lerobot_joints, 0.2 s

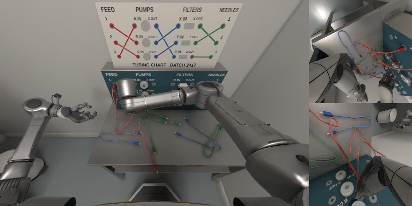R joints 75 16 -77 106 35 -90 -18, 622 108 243, 77 -41 -49, 2 78 -63, 2, tips 18 39 122, 19 65 123, 7 49 67, -11 47 60. L joints 7 44 12 87 -71 99 -70, 498 336 255, 18 -96 21, 11 24 97, 17, tips 16 -28 122, 17 -74 123, 7 -47 80, -11 -44 71. Torso joints 786. Base. Head 0 46. Camera 136 3 686, 69 0 -72, 0 -100 0
{"right_j1.pos": 75.3, "right_j2.pos": 16.4, "right_j3.pos": -77.4, "right_j4.pos": 105.6, "right_j5.pos": 34.7, "right_j6.pos": -89.5, "right_j7.pos": -18.0, "right_grip.pos": 2, "right_thumb_x.pos": 17.8, "right_thumb_y.pos": 39.2, "right_thumb_z.pos": 121.7, "right_index_x.pos": 18.5, "right_index_y.pos": 64.9, "right_index_z.pos": 123.1, "right_middle_x.pos": 6.9, "right_middle_y.pos": 49.1, "right_middle_z.pos": 67.4, "right_ring_x.pos": -10.9, "right_ring_y.pos": 47.0, "right_ring_z.pos": 60.2, "left_j1.pos": 6.8, "left_j2.pos": 44.3, "left_j3.pos": 12.1, "left_j4.pos": 87.5, "left_j5.pos": -70.7, "left_j6.pos": 98.6, "left_j7.pos": -70.4, "left_grip.pos": 16, "left_thumb_x.pos": 15.9, "left_thumb_y.pos": -27.5, "left_thumb_z.pos": 122.0, "left_index_x.pos": 17.4, "left_index_y.pos": -73.7, "left_index_z.pos": 123.5, "left_middle_x.pos": 7.1, "left_middle_y.pos": -47.3, "left_middle_z.pos": 79.7, "left_ring_x.pos": -10.7, "left_ring_y.pos": -43.6, "left_ring_z.pos": 71.2, "t1.pos": 786.2, "forward.pos": 0.0, "left.pos": 0.0, "turn_left.pos": 0.0, "pan.pos": 0.0, "tilt.pos": 45.9}

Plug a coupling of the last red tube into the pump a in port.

{"right_j1.pos": 81.0, "right_j2.pos": 10.7, "right_j3.pos": -73.8, "right_j4.pos": 93.6, "right_j5.pos": 45.8, "right_j6.pos": -92.5, "right_j7.pos": -22.4, "right_grip.pos": 0, "right_thumb_x.pos": 21.8, "right_thumb_y.pos": 62.9, "right_thumb_z.pos": 109.8, "right_index_x.pos": 23.4, "right_index_y.pos": 42.8, "right_index_z.pos": 110.2, "right_middle_x.pos": 6.9, "right_middle_y.pos": 49.1, "right_middle_z.pos": 67.5, "right_ring_x.pos": -10.8, "right_ring_y.pos": 46.3, "right_ring_z.pos": 59.8, "left_j1.pos": 6.8, "left_j2.pos": 44.4, "left_j3.pos": 12.1, "left_j4.pos": 87.7, "left_j5.pos": -70.8, "left_j6.pos": 98.5, "left_j7.pos": -70.2, "left_grip.pos": 17, "left_thumb_x.pos": 16.2, "left_thumb_y.pos": -27.2, "left_thumb_z.pos": 121.9, "left_index_x.pos": 17.3, "left_index_y.pos": -73.5, "left_index_z.pos": 123.4, "left_middle_x.pos": 7.1, "left_middle_y.pos": -47.6, "left_middle_z.pos": 79.5, "left_ring_x.pos": -10.7, "left_ring_y.pos": -43.6, "left_ring_z.pos": 71.1, "t1.pos": 786.0, "forward.pos": -0.1, "left.pos": 0.0, "turn_left.pos": 0.0, "pan.pos": 0.0, "tilt.pos": 45.9}
